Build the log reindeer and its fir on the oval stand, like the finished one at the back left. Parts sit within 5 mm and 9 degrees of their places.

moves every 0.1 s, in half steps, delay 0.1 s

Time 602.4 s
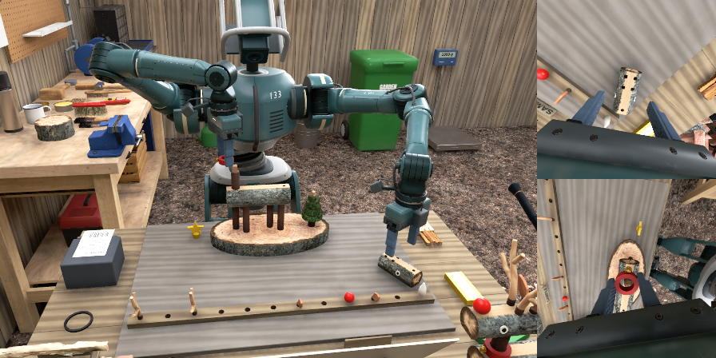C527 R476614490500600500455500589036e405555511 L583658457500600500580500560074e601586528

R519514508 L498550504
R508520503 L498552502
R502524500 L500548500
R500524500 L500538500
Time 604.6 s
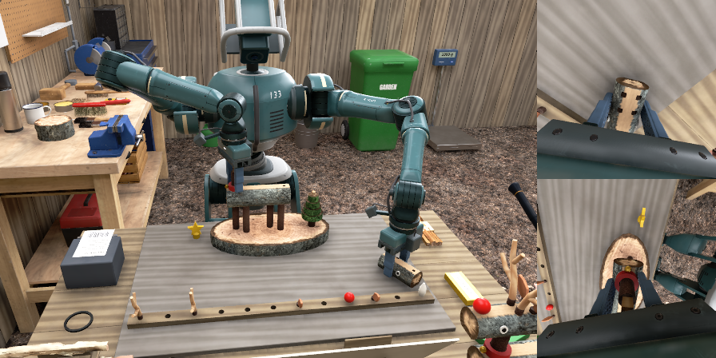C527 R479634491500600500455500589049e408560505 L583674458500600500580500560048e600593526

hold
R500496500 L500498500
R500478500 L498486502500502500500
R498460500 L490472503500506500500
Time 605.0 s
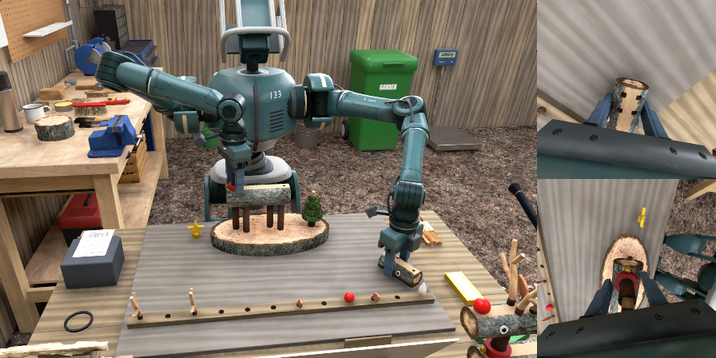C527 R479633491500600500455500589049e408560505 L583674458500600500580500560048e600593526

R494458499500498500500 L471460506500514500500
R485468494500494502500 L450452510500524500500
R462480483498484504500 L432446514500536500500
R435486472498474504500 L417442516500544500500e485464494
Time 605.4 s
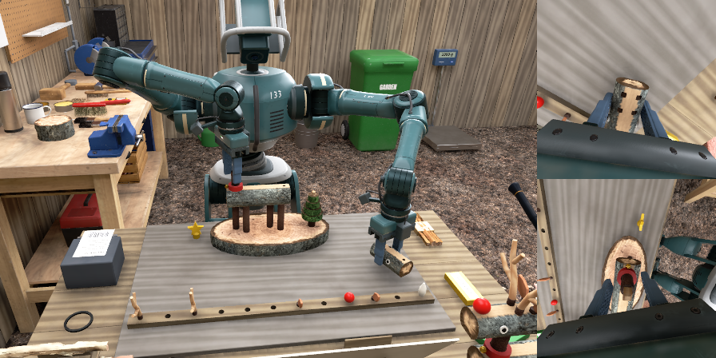C527 R475625489499600499450500586049e404558508 L573664460500600500589500545048e600587527

R414494463495462505500 L411440517500550500500e479462491
R401498455495450507481 L411440517500554500500
R399500453493444507500e432530530 L413442517500558500500
R399502453491440507500e431530536 L413444517500560500500
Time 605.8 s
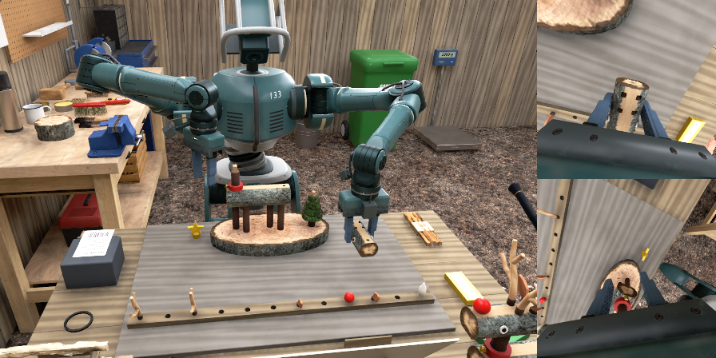C527 R456624480496600495424500564037e389565513 L554651463500600499600500506048e595579525

R399504453489438507500e433538538 L411444519500562500500
R399506451489438507500e436542540 L411444519500564500500
R399506451489440505500 L411444517500566500500
R403506454491442505500 L411444517502566500500
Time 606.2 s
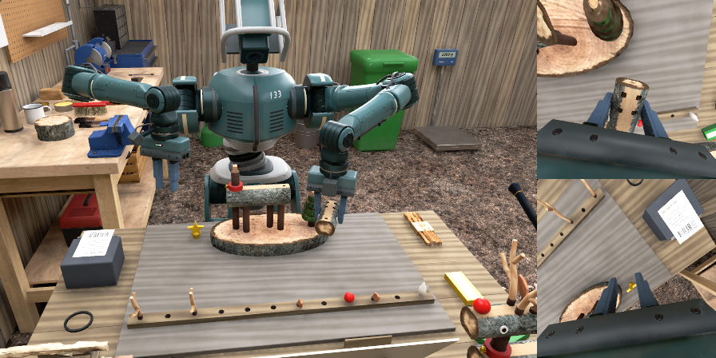C527 R434625470497599486403501524030e375573522 L535639467500600499591500459048e587574521

R407508456492448503500 L411444517502564500500
R413512457492456501500 L411446517500562500500
R432512465494468501500 L411446519500560500500
R455512476496480501500 L409446519500560500500
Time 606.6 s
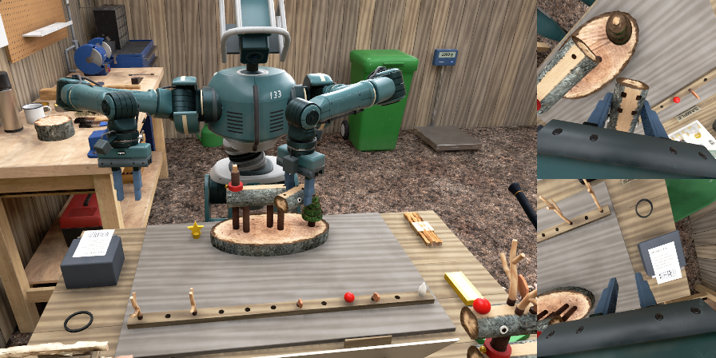C527 R416627461502598480400500492030e367582529 L516627471500600500563500422048e575570516

R479506487498490502500 L409446517500556500500
R494502497 L409446517500552500500
L413450517500546500500e428478493
L419456518500540502500e430480495
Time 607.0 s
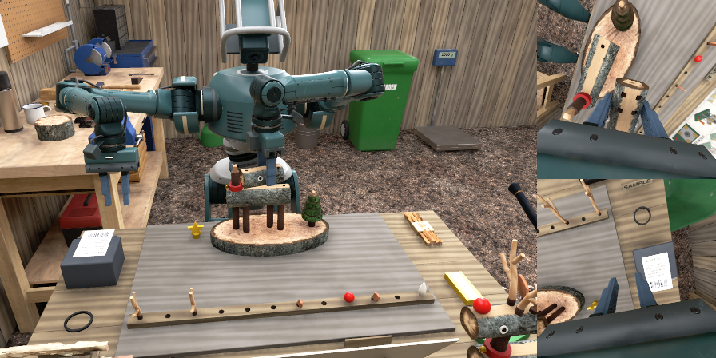C527 R413628460502598480401500488030e366583530 L496615474500600500528500404048e560566513

L436468512500528502500
L455480508500518500500
L477490503
L494498501
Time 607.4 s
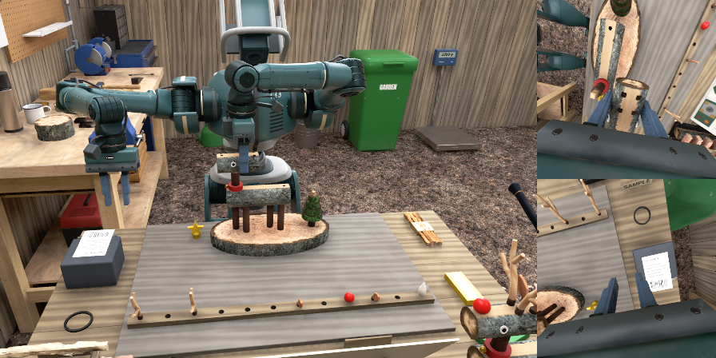C527 R413628460502598480401499488030e366583530 L485610476500600500512500401048e551564513

L500500500
hold
L500500504
L494500519
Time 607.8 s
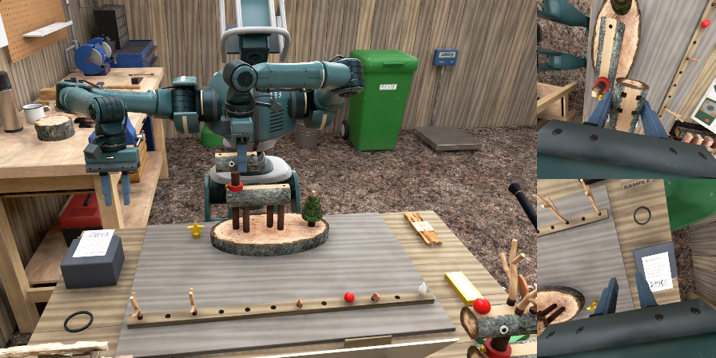C527 R413628460502598480401499488030e366583530 L485611477500600500513500401048e551564513

L487500537500502502500
L484502550
L483506552
L484508546
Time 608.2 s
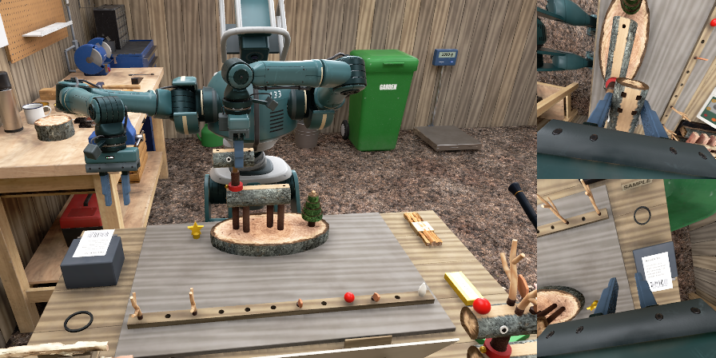C527 R413628460502598480401499488030e366583530 L482611486499600500512500401048e552562514

L487512537
L493514521
L497514506
L500514500
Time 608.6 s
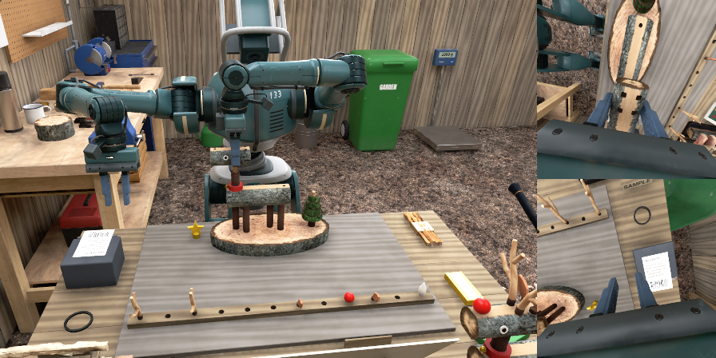C527 R413628460502598480401499488030e366583530 L480614491499600500512500401048e552563514

L500514500
hold
hold
hold
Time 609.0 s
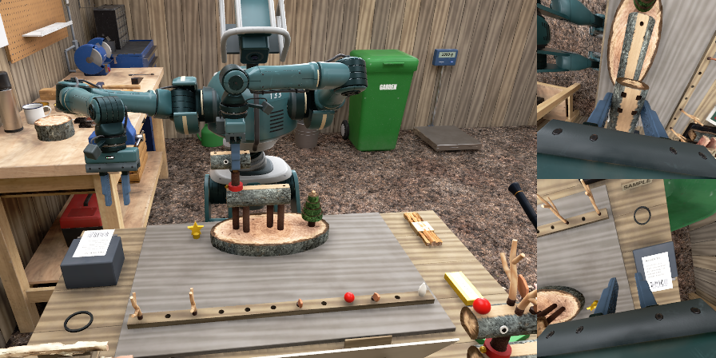C527 R413628460502598480401499488030e366583530 L480616491499600500512500401048e553563513

L500508500
L500516500
L500518500
L500514500500500500511
hold
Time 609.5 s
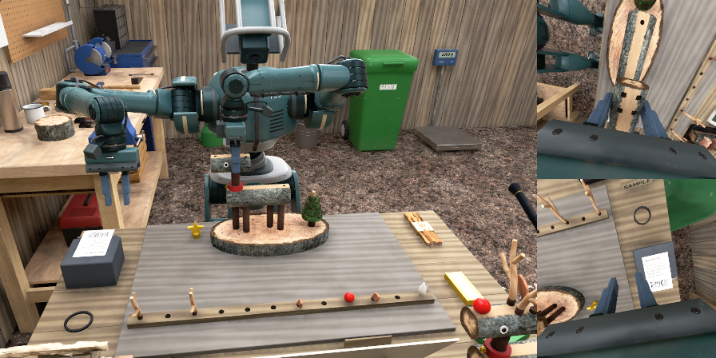C527 R413628460502598480401499488030e366583530 L480619491499600500512500401048e553565513

hold
hold
L500496500
L500480500
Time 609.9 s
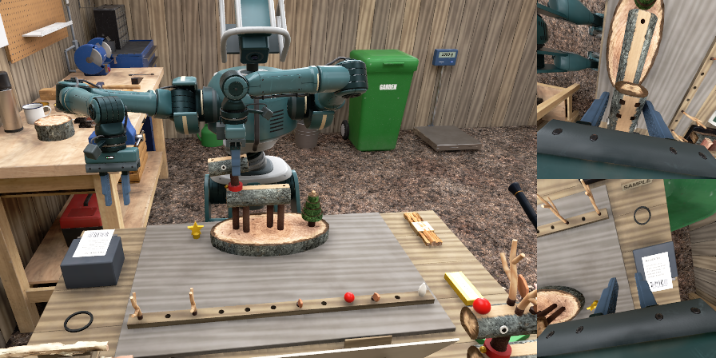C527 R413628460502598480401499488030e366583530 L480619491499600500512500401059e553565513

L500460498
L504444497498504500500
L513442494498508498500
L533460480500514496500
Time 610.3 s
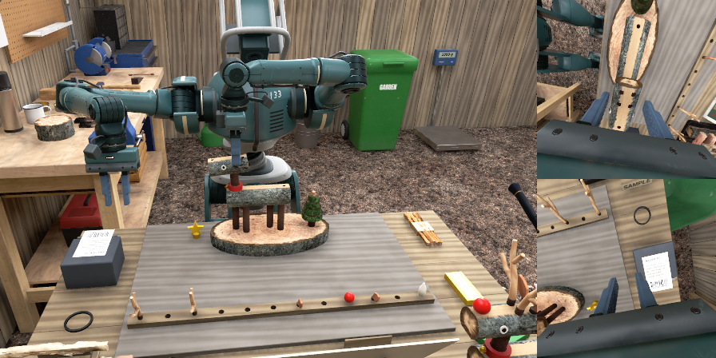C527 R413628460502598479401499488030e366583530 L482609490500600500509500400059e553561515

L553484462500520496500e526498503
L569508450501528494500
L577522447499532492464
L575532447499534492500
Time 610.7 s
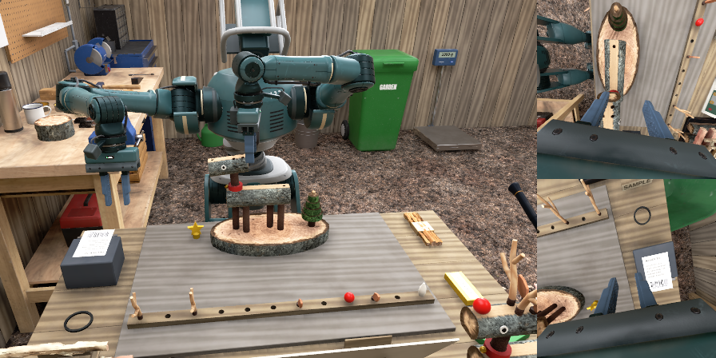C527 R413628460502598479401499488030e366583530 L495609481504600499490500401056e560563515

L571534450499534492500
L564534454497534492500
L562536455495536491500
L560536457495536491500
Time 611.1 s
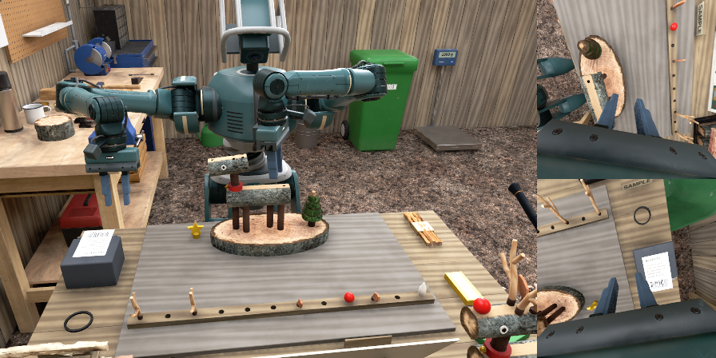C527 R413628460502598479401500488030e366583530 L510616471509600496464500407023e568569514

L558534459497534492500
L556536459497534492500
L554536458495536493500
L554536458495536493500
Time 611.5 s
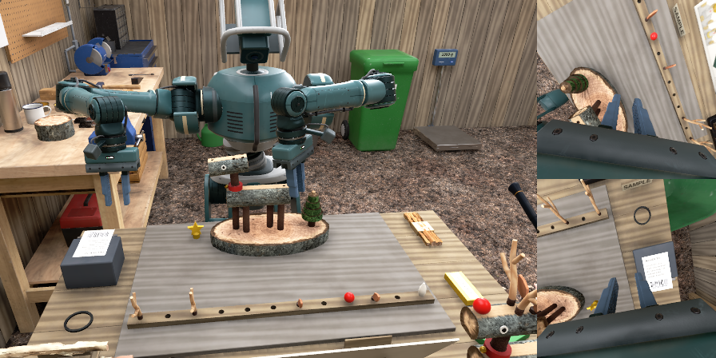C527 R413628460502598479401500488030e366583530 L522624462513599490441500419023e574574514

L554536458495534493500
L554538458493534495500
L554538458493534495500
L554542458493534495500
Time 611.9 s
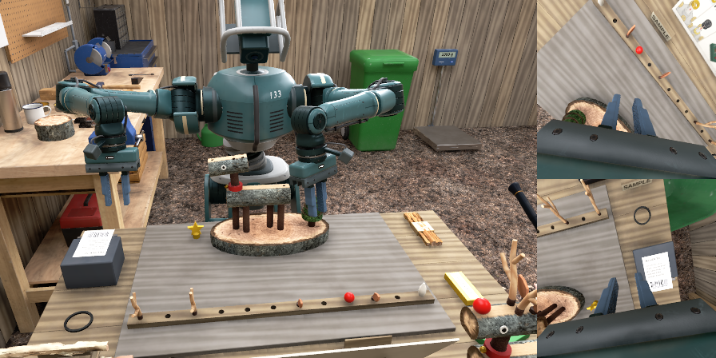C527 R413628460502598479401500488030e366583530 L534633453514598483423500437023e580579515

L554542458493536495500
L556542457493536495500
L558544455492534497500
L560548453492534497500
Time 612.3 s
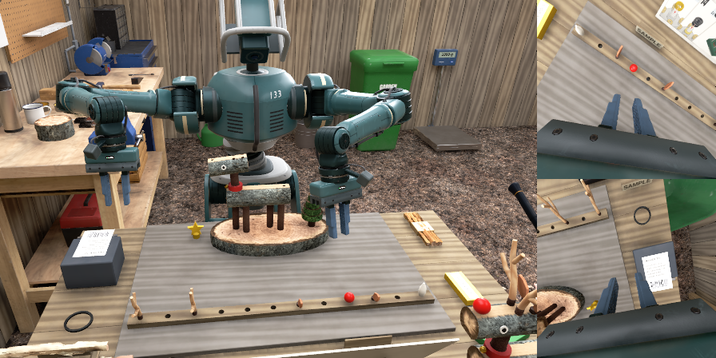C527 R413628460502598479401500488030e366583530 L546642443511596474409499459023e587586517

L561552451492534497500
L561552449492532497500
L558550453492528499500
L543540463494520499500
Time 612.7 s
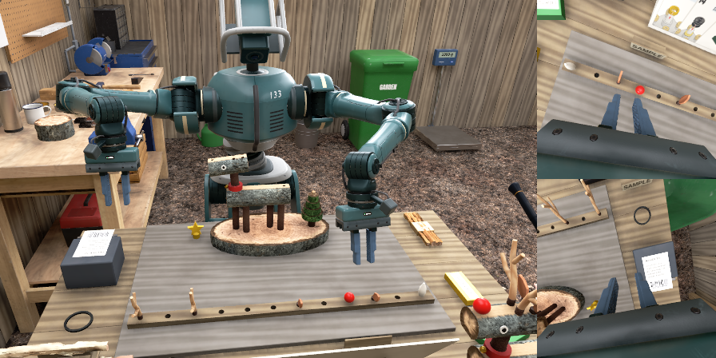C527 R413628460502598479401499488030e366583530 L559653433505594468402499482023e590594518

L527530475496514500500
L512514487
hold
L500500500
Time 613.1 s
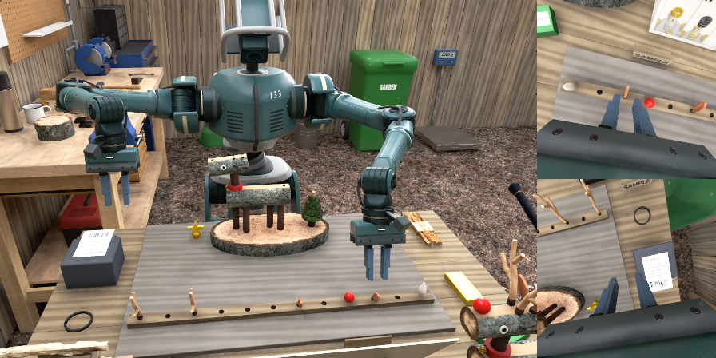C527 R413628460502598479401499488030e366583530 L563657430503594466401499488023e590597518

hold
L500504500
L499516496500500498500
L499532492
L500544486500500498500
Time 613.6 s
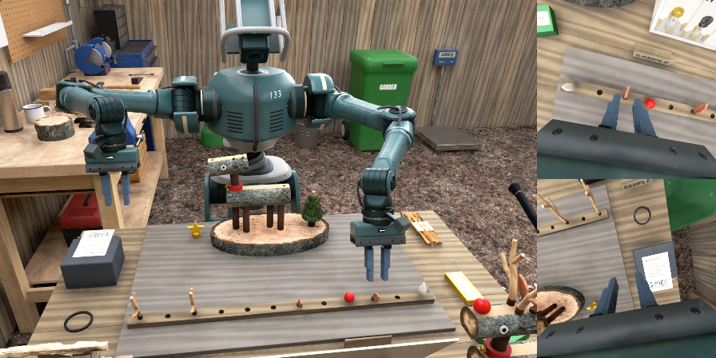C527 R413628460502598479401499488030e366583530 L563660429504594466401500488023e589598517

L504548484
L502538486
L501528490
L501512494
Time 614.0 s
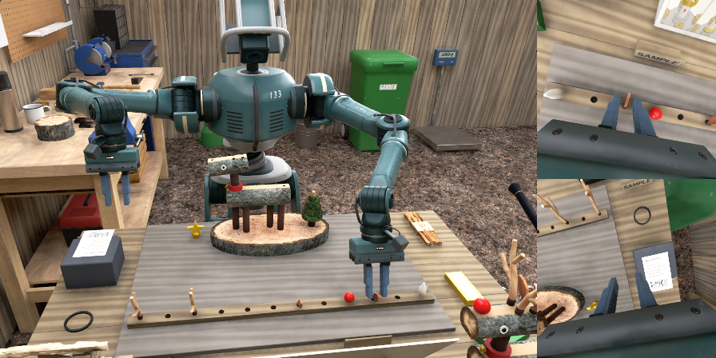C527 R413628460502598480401499488030e366583530 L564669426505594466401501488023e585603515

L500504498
hold
L500500500500500500477
hold
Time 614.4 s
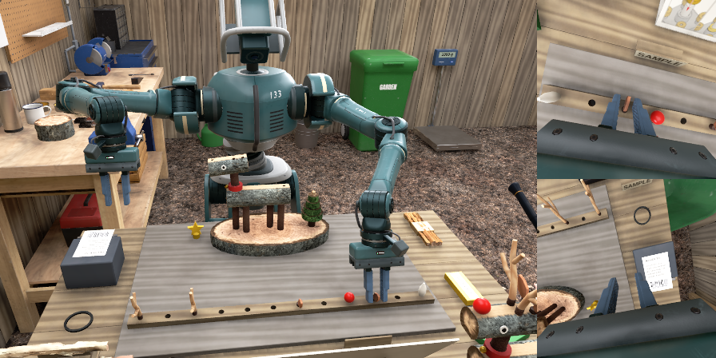C527 R413628460502598479401499488030e366583530 L564670426505594466401501488021e585603514

hold
hold
hold
hold
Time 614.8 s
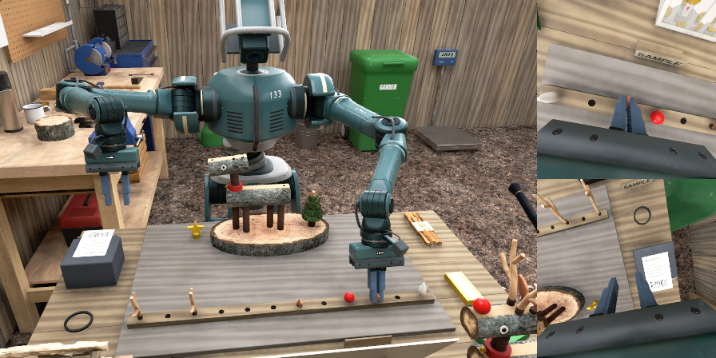C527 R413628460502598480401499488030e366583530 L564670426505594466401501488004e585603514

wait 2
R505500505500514500500 L500482500
R511500509500532500500e504488499 L498466502e504474502
R516506514500550500500e507486495 L491460507
R520516519500564498500e509488489 L480460516
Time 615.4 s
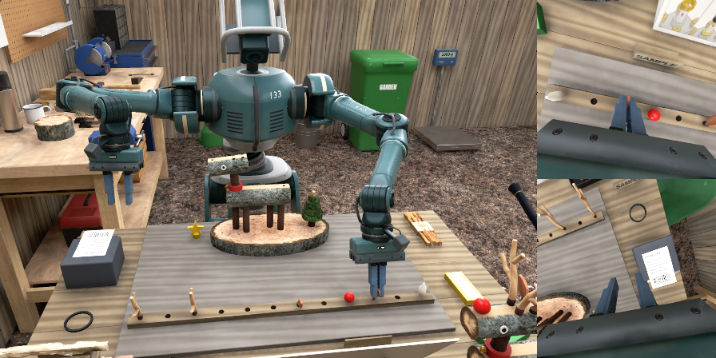C527 R415628462498598479400500510030e367581529 L563664426505594466401501488004e586599515

R520522521500570498500e512490485 L464454528500500498500
R518520520502574498500e514490482 L449444540
R516518518502574498500e517488480 L439438549498500498500
R516520518500574500496e519486478 L437438551
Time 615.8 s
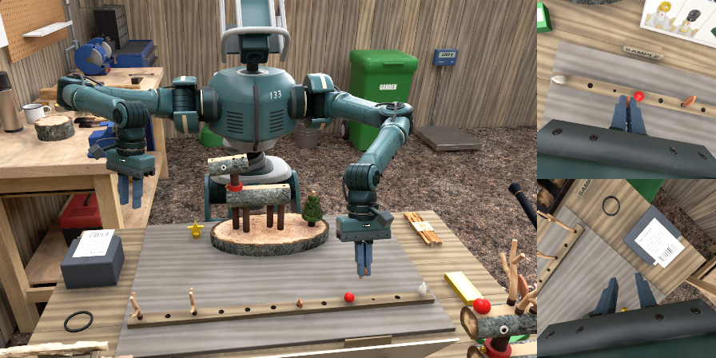C527 R419633466488598484419500559030e370579526 L553652434506593465401502488004e589591517

R516520518500574500500e519488480 L435438552
R516518518500574498500e519492480 L433438552500500498500
R516516518500576496500e516492482 L433440552
R516516518500576498500 L433440552498500498500
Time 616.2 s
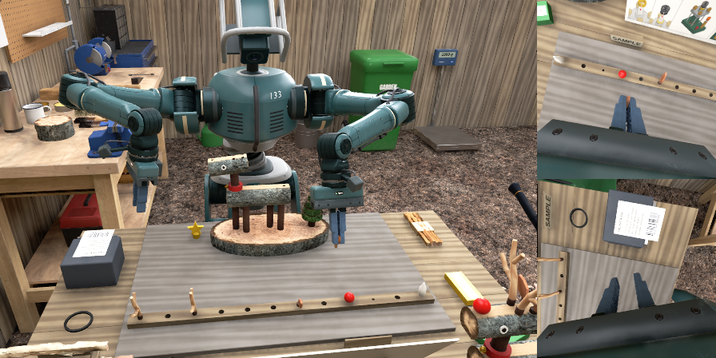C527 R422637470482598493463500593026e374577521 L538639445507593464401503488004e588583518

R516516518500574498500 L433442552
R516516516500574498500 L433442552498500498500
R516514516500574498500 L431440552
R518514518500574498500e511494491 L431442552
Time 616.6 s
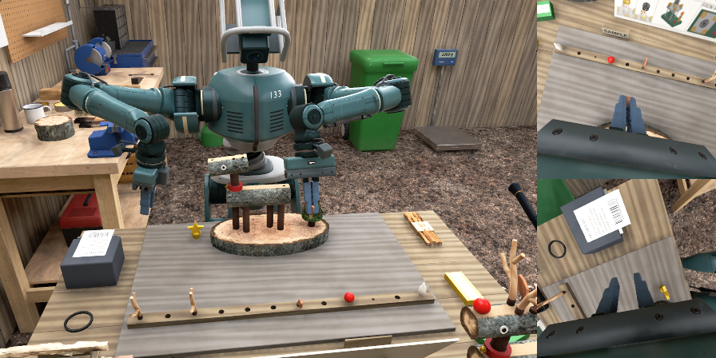C527 R426640474482598503517500599026e377576518 L524626456509592462401504487004e582574518

R518514518500574498500e509494493 L433444554500500498500
R516514516500576498500e507496495 L431444554498500498500
R516516516498576500500 L431444554498500498500
R518516516498574500500 L431446554
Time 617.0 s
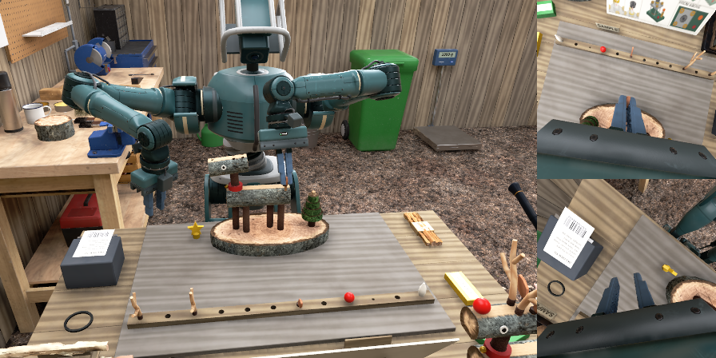C527 R429643477487598512567500574026e379575517 L509614468510592461401506487004e573566517

R520514517498574498500 L431448556498502498500
R518514516500574498500 L429450554
R518514516500574500500 L431456552
R520514517500574500500 L437464549500500500500
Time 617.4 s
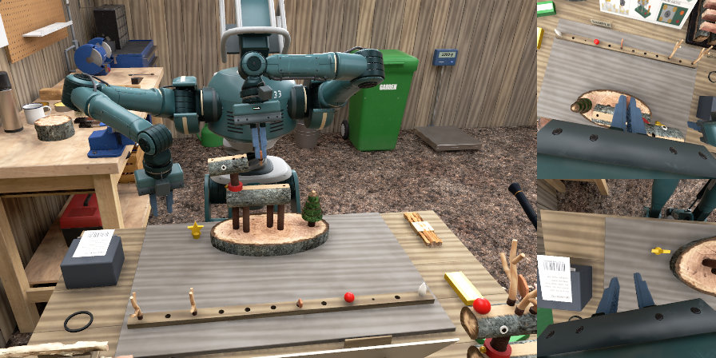C527 R434647481495599516596500528026e378577517 L494603480511591461401507488004e561558518

R520512517498574500500 L455484537
R520512517498574500500e487514508 L471500523
R520514517498574500500e487516508 L487504508500500500500
R520514515500574500500e489508509 L496502501
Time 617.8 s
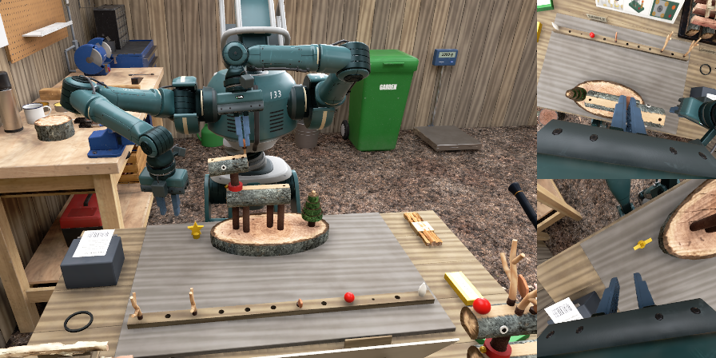C527 R438649485504599515597500474026e376579518 L486601485511591460401507488004e554555518

R520514517500574500500e493500509
R522512519500576500500e489506511
R522512519500576500500e487516508
R522512521500574500500
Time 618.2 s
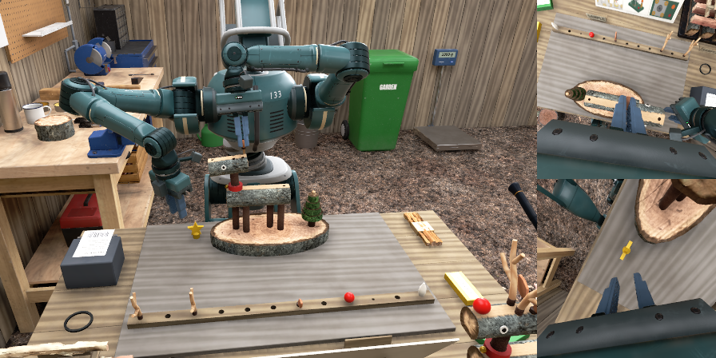C527 R443652489511599511568500427026e374581520 L486601485511591460401507488004e554555518

R523512523500572500500
R523510523500568500500
R520508519500554500500
R514504514500538500500
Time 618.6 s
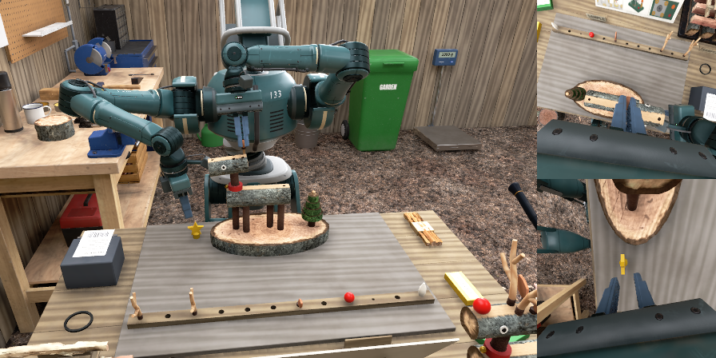C527 R447654493514599504527500404026e373581521 L486601485511591460401507488004e554555518

R507502507500520500500
hold
R500500500
hold
R502504500
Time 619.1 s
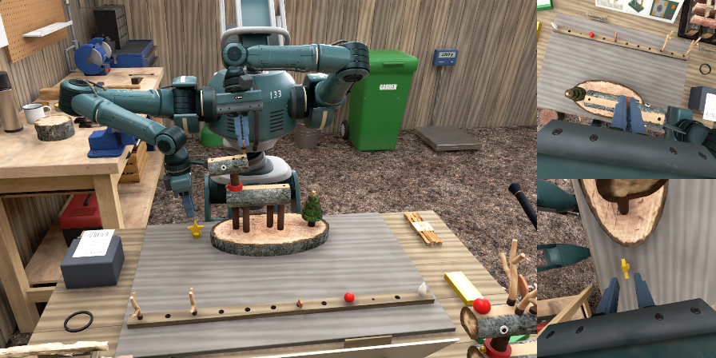C527 R448655494515599503518500402026e373581521 L486601485511591460401507488004e554555518

R505520505500502502500 L494502501500498496500
R509538507500506502500 L490506501501498492500
R509550505 L492510501
R510556503e506528481 L498512500
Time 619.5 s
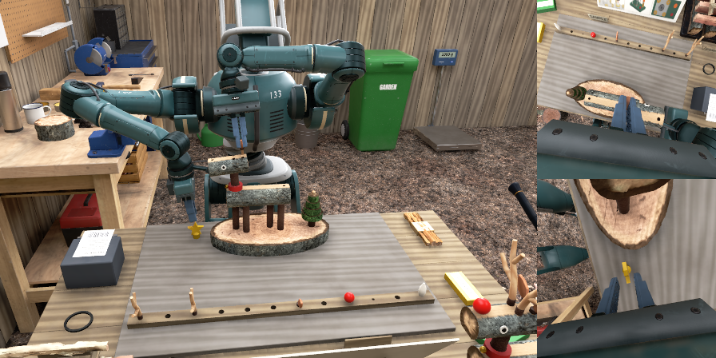C527 R450662495514599503515500401026e375583517 L485602485515591461401511487004e551555518

R508548501 L502514500
R506534499 L502514500
R502518500500502500500 L502510500
hold
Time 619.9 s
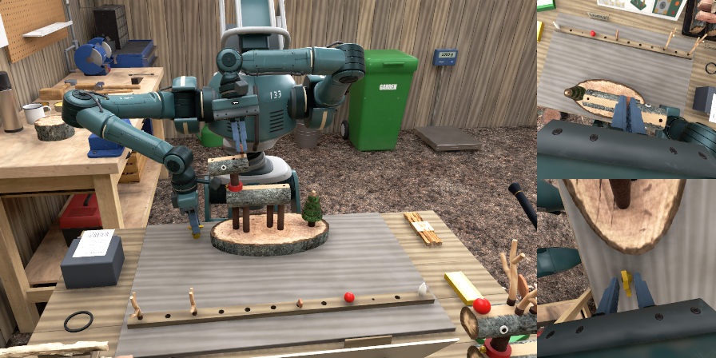C527 R451669496514599503515501401026e377587514 L485605485515591461401510487004e552556518

L500500500
R500498500500500500474
hold
hold
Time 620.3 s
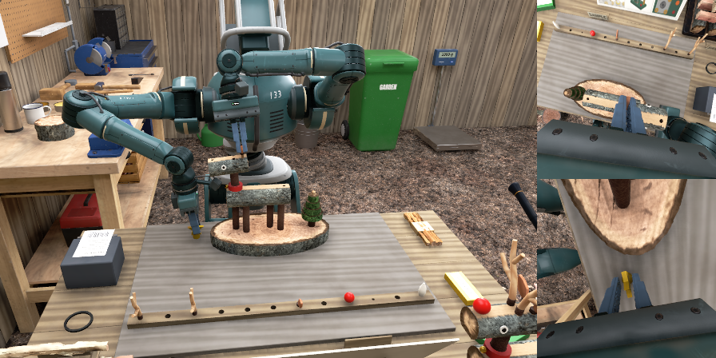C527 R451669496514599503515501401012e377587514 L485605485515591461401510487004e552556518

hold
hold
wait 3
L500510500
L502516500500500500512
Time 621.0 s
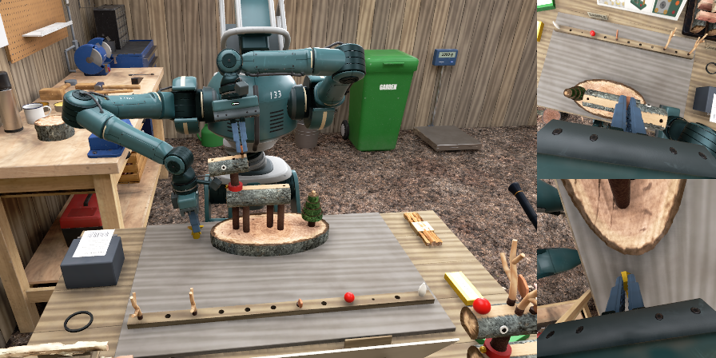C527 R451669496514599503515501401007e377587514 L485606485515591461401510487004e552557517

L502512500
hold
hold
R500498500 L500498502
R496478500 L497482508
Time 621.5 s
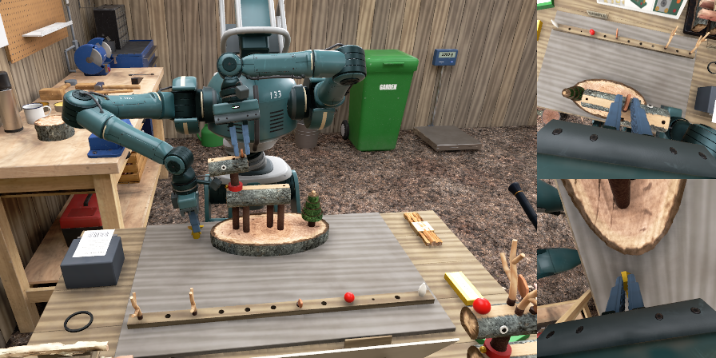C527 R451669496514599503515501401007e377587515 L486607485515591461401510487016e552557517

R490454499 L494464515
R482428500 L496452518
R478408501 L505452511500502500500
R483396504 L525464491
